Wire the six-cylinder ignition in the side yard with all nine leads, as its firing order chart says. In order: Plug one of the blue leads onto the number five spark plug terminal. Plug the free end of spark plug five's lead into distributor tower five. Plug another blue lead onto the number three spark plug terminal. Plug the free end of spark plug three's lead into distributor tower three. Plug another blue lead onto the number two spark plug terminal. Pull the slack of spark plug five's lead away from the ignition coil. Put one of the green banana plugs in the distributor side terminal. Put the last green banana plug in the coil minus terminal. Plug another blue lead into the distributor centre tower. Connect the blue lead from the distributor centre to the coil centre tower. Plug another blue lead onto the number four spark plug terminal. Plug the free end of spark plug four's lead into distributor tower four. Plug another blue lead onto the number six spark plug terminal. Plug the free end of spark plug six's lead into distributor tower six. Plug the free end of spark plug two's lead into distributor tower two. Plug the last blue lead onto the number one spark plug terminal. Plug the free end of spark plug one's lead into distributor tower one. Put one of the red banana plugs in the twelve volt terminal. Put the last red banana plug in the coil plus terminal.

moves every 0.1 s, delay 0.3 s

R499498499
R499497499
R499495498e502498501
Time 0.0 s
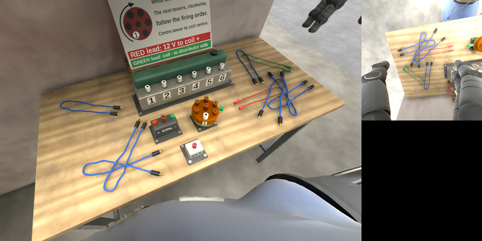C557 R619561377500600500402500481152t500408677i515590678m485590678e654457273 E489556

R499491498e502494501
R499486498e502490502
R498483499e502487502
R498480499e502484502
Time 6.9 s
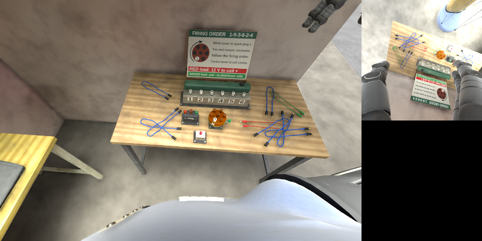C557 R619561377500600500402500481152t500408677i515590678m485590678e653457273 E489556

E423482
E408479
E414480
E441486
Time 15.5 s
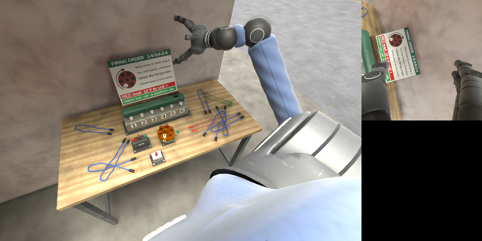C551 R497586440434531568518418554152t500408677i515590678m485590678e616642347 E462550

R506496507501511508500e470531485
R507495509502511506500e468530486
R508496509502511506500e467528486
R508498509501511506500e466528486
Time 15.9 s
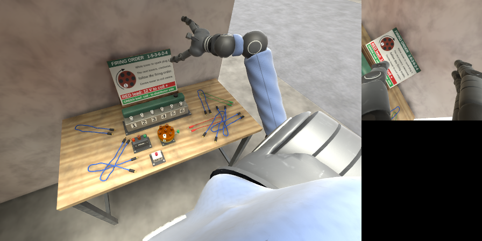C551 R500586443441523577540425553152t500408677i515590678m485590678e605655341 E462550

R509500507500511505500e465526485
R509502505500511504500e464524485
R509504504499511504500e464523485
R509506503498510505500e464520485
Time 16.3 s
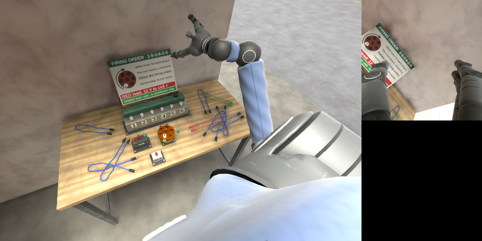C551 R505585448452517586554429545152t500408677i515590678m485590678e591665336 E462550

R509507502497510504500e463519485
R508508501497510504500e463517485
R507509499496509504500e464516486
R507511498495509503500e464514487
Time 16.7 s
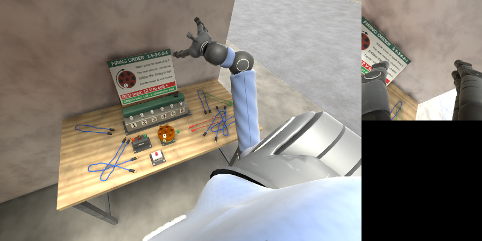C551 R509589450464518592565434538152t500408677i515590678m485590678e576674331 E462550

R506512498495508502500e465512487
R505513497494508501500e465511488
R504514496494507500500e466509489
R502514495493506500500e469509490
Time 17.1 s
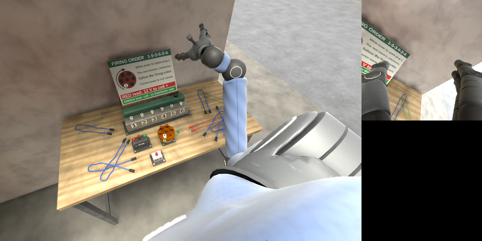C551 R513595451475523594573440534152t500408677i515590678m485590678e561680325 E462550

R502515494493506500500e471506490
R503513493493506500500e474504491
R507510494493506502500e476502495
R514505497493507504500e478499499
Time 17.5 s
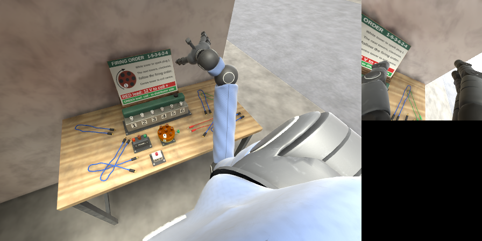C551 R515602450484532593576444533152t500408677i515590678m485590678e544684320 E462550

R520502499494508506500e477498501
R521502499494509508500e479497503
R522503498494509508500
R521506497494508508500
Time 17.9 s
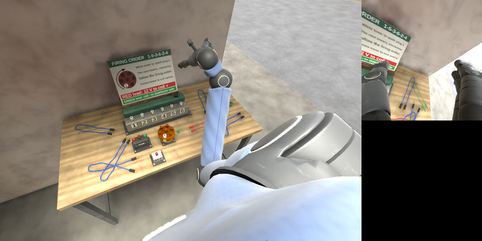C551 R522607449491542590584454530152t500408677i515590678m485590678e527684318 E462550

R522513497492509510500
R523526498488512514500
R525538498485515518500e503502498
R524544497485516519500e509504496
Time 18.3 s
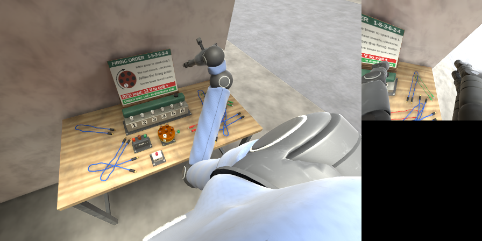C551 R530612449494549587592468524152t500408677i515590678m485590678e512681318 E462550

R521544495485516518500e510504496
R518542493485515516500
R514540492486514515500
R511538491487514514500
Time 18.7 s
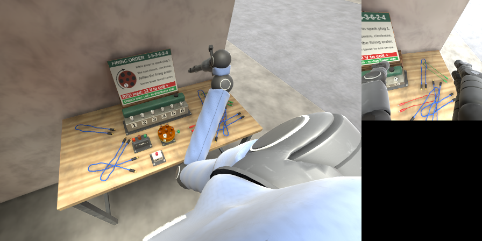C551 R540632448495566575600500506152t500408677i515590678m485590678e509681316 E462550

R509535489487513513500
R508533488487512512500
R506530489489511512500e504502497
R504527489490511510500e505502497
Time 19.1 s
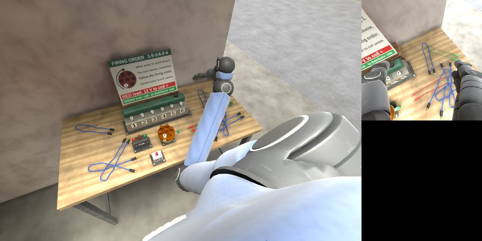C551 R545652444491580559595524481152t500408677i515590678m485590678e508682314 E462550

R503523489490510509500e503501498
R502520489491508508500e503501499
R501519490492507508500
R501516491493507507500
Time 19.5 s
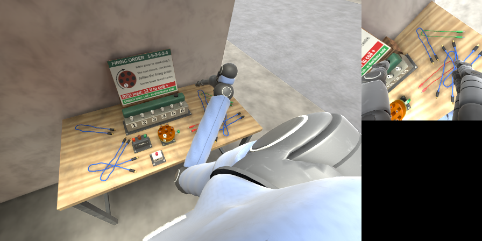C551 R547663440487586550587534464152t500408677i515590678m485590678e508683312 E462550

R500513492494506505500
R500511492495505504500
R500509493496504504500
R500506494497503503500
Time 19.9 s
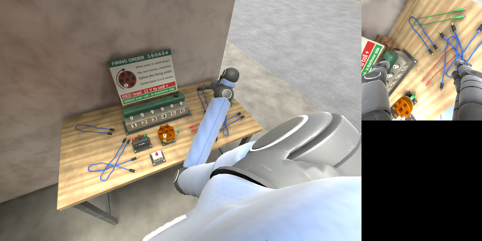C551 R547672436482589541578539450152t500408677i515590678m485590678e507683311 E462550

R499504496497502502500
R500502497
hold
hold
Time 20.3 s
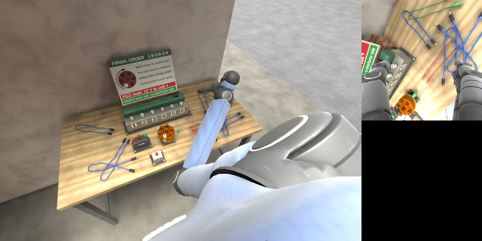C551 R547675434479590538574540445152t500408677i515590678m485590678e506683310 E462550

hold
hold
hold
R499496497
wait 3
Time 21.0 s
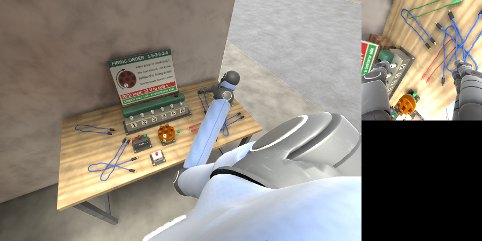C551 R547675434479590537574540445152t500408677i515590678m485590678e506683310 E462550

R500506507499497499500t500508500i500492500m500492500
R500515516497493497500t500512500i500488500m500488500
R500523525495489495500t500511500i500489500m500489500
R501528531495486494500t500509499i500490499m500490499
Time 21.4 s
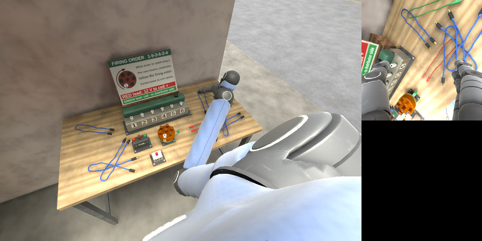C551 R547676434479591537574539445152t500408677i515590678m485590678e507683311 E462550

R500531534496484494500t500507500i500489500m500489500
R499532533497482494500t500506500i500489500m500489500
R500531532497480493500t500506500i500488500m500488500
R500530531495479493500t500507500i500489500m500489500
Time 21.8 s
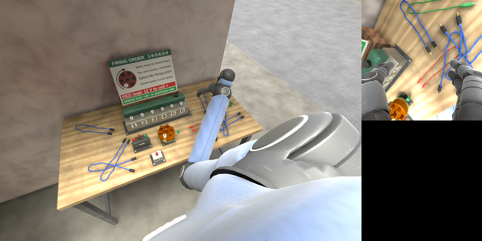C551 R547688446481595526586529458131t500422677i515575678m485575678e516681320 E462550

R500529530493477493500t500507500i500489500m500489500
R501527527493477494500t500508500i500488500m500488500
R502522521494481496500t500508500i500488500m500488500
R500515515495486498500t500509499i500489498m500489498
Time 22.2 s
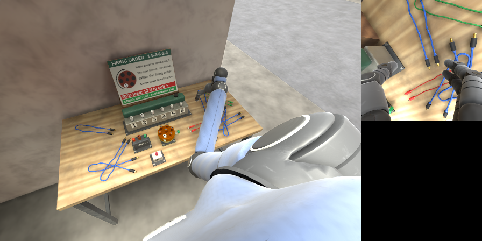C551 R547704462486599510598515489106t500431677i515560678m485560678e527677333 E462550

R500506507498492499500t500509500i500495500m500495500
R500499501t500509500i500496499m500496499
Rt500509500
Rt500505499m500498500
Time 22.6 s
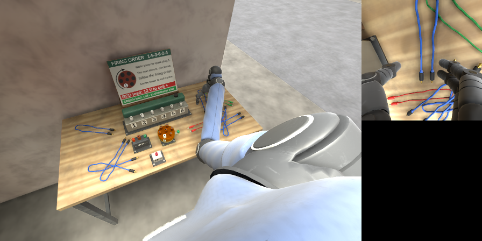C551 R548713469489599498599511509086t500440677i515548677m485548677e533671343 E462550

Rt500507500i500492499m500492499
R499499499t500503500i500499500m500499500
R495498498t500508500i500495499m500495499
R489498496500499500500t500516498i500491498m500491498
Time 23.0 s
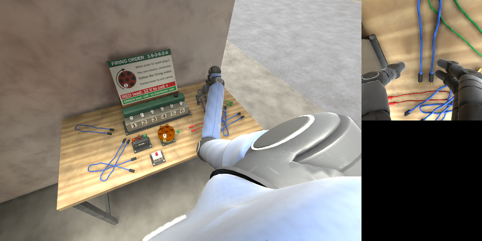C551 R548712469489599499599511510073t500449676i515545677m485545677e533672343 E462550

R484499493t500501499i500503500m500503500
R481500492500498500500t500496499
R485506494
R491511497
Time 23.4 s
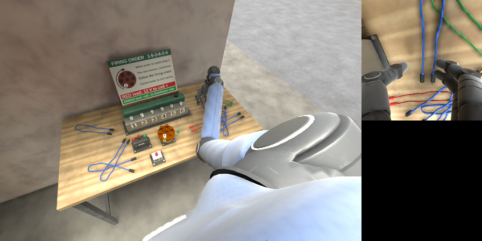C551 R544713468489599499599511511054t500462675i515538676m485538676e531672341 E462550

R497512498
R499509498
R500506498
R501504498
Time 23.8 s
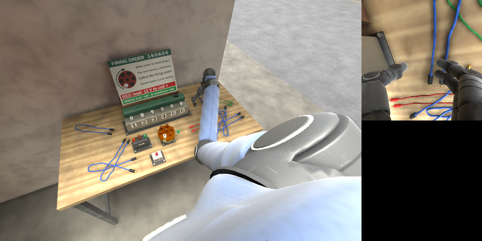C551 R539716467489599499599511512069t500453675i515545677m485545677e530673339 E462550

R507501499
R513499499
R517499498
R519499496
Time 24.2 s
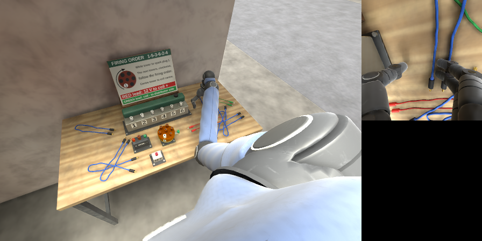C551 R540720467489599499599511513069t500453675i515545677m485545677e531674339 E462550

R518499495
R515498495
R508491496i500502500
R502485498e497495508
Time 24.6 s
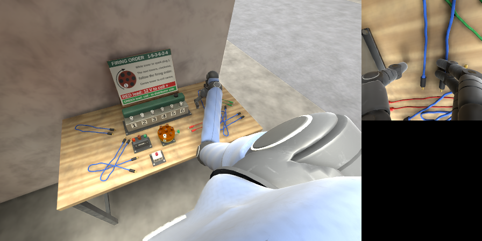C551 R548720466489599499599511513069t500453675i515544676m485545677e534674339 E462550

R500487499i500501500
hold
Ri500499500
hold
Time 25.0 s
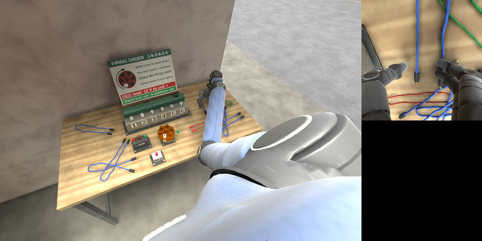C551 R550716465489599499599511512070t500453675i515546677m485545677e533674339 E462550

R499498498t500504495i500495494m500496494
R498499495500500498500t500508489i500488483m500488483
R496500491500500497500t500512484i500489484
R495502487501500496500t500511487i500490489m500490489
R495503485501500495500t500507493i500490497m500491497
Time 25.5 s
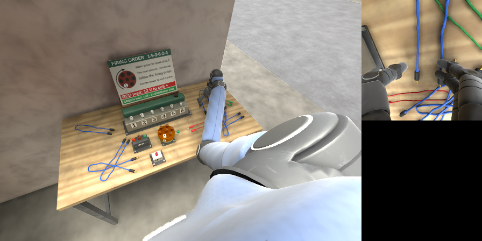C551 R550716465490599499599510512065t500455673i515542674m485543674e533674339 E462550

R495507484501500495500i500495500m500494500
R495509487501500496500t500502500i500495500m500495500
R497511492500500498500t500504501i500496500m500496500
R500511497t500506501
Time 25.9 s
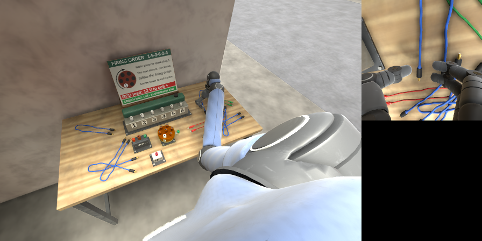C551 R548718460497600500599503512038t500468658i515529660m485529660e536678331 E462550

R501510499t500505499i500499499m500499499
R500507499t500509496i500496497m500495497
R499504499t500500499i500499499m500498499
R499503499t500503499i500495499m500495499
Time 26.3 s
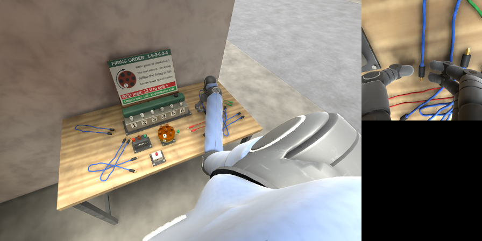C551 R547723457500600500599500512029t500473659i515524660m485524660e538680329 E462550

R500501499t500497502i500502502m500502502
R500501498t500499502i500502502
hold
Rt500498502i500503503m500504502
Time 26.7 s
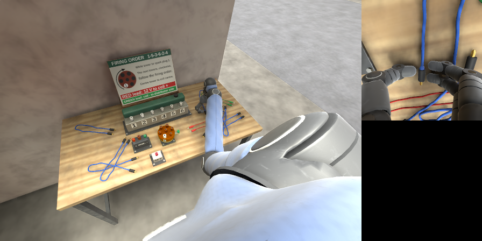C551 R547726458500600500599500512022t500476657i515521658m485521659e539680329 E462550

Ri500503503m500504502
Ri500504503
Rt500503502i500498502m500498502
R499502498500499500500t500505501i500496501m500496501
R499501497
Rt500504500i500495500m500495500
Rt500503500i500495500m500495500
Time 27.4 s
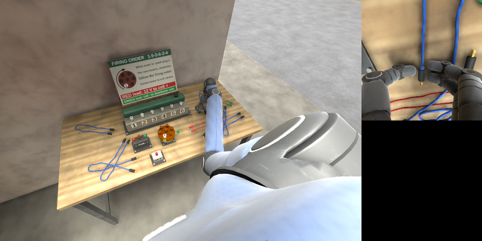C551 R548726458500600500599500513022t500477659i515521660m485522660e539680329 E462550

Rm500495500
Rt500498500i500496500m500500501
Ri500496500m500501500
R500502497i500496500
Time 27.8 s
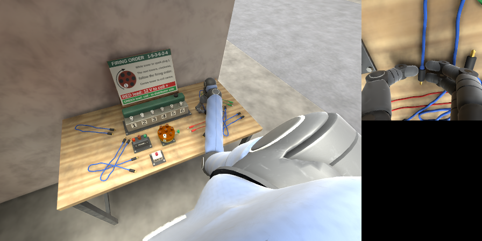C551 R547726458500600500599500513012t500482658i515516659m485517660e539680329 E462550

R499503497i500496501
Ri500496501
R499502498
Ri500496501
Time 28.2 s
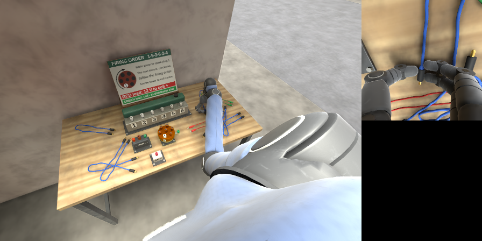C551 R547726458500600500599500513011t500480658i515512659m485516659e539680328 E462550

R499501498i500496501
R499500498i500496501
R499497498i500496501
R499493498i500495500
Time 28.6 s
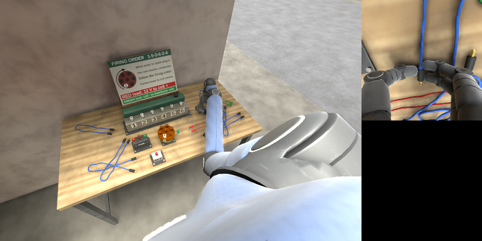C551 R547726458500600501599500513011t500480658i515509659m485517659e539680329 E462550

R499487498t500502500i500498499
R500484498t500506498i500497497m500497499
R500485498t500510496i500494496m500494498
R500488499t500512495i500492495m500492497
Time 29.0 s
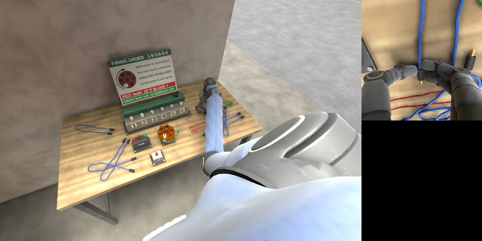C551 R547723457500600500599500513011t500479659i515507661m485517660e538680328 E462550

R500492499i500491495
hold
Rm500492497
hold
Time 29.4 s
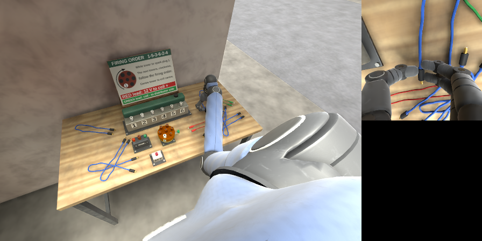C551 R547719457500600500599500513007t500483658i515507661m485516660e537680329 E462550

R499497499t500511494i500489494m500490496
R497489500504499499500t500516491i500485491m500486493
R494479502510499499500t500517490i500484490
R491468503515499499500t500517490m500485492
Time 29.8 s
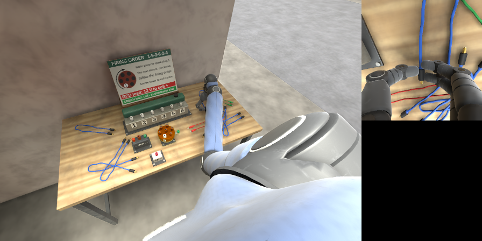C551 R547719457500600500599500513006t500483658i515507661m485516660e537680329 E462550

R489461503518499498500
R488458503520499498500
R487457503521498499500i500484490
R485457502522497500500
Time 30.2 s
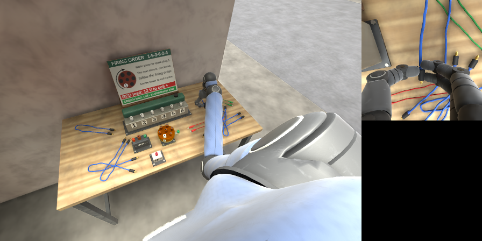C551 R544706459502598520599495514004t500484657i515506661m485515660e538683322 E462550

R484460499521495501500
R483468493517492503500
R483477487514489504500e445505477
R478483488511488503500e448501484
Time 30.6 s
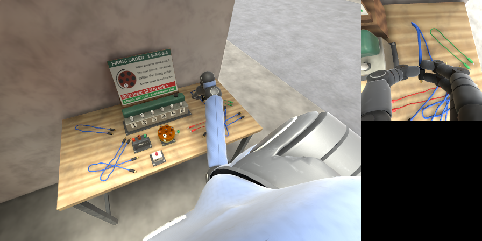C551 R537687461501587550598489517004t500484657i515506661m485515660e543687311 E462550

R472484500508490499500t500517490e489500497
R475483512506494496500e532500508
R484485517505500495500e558498516
R489486519504503496500m500485492e566493523
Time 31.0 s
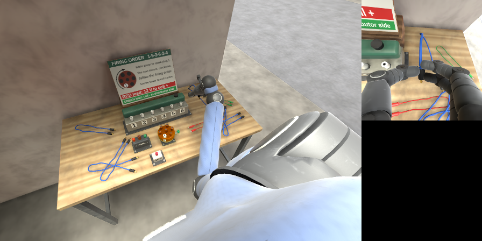C551 R527679459490577563594487530004t500484657i515506661m485515660e529689305 E462550

R488487518504504496500e563488527
R478485516509503499500e557485523
R466485511514500503500e549487514
R463493496516496509500e521502485
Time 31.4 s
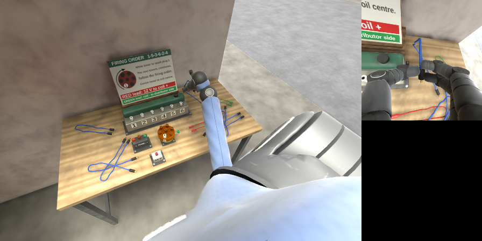C551 R519672469498572569594478526004t500485658i515506661m485515660e557686313 E462550

R466500481516492515500e489519452
R469506472516490517500
R473509470515490517500
R475513470515490517500e494512442
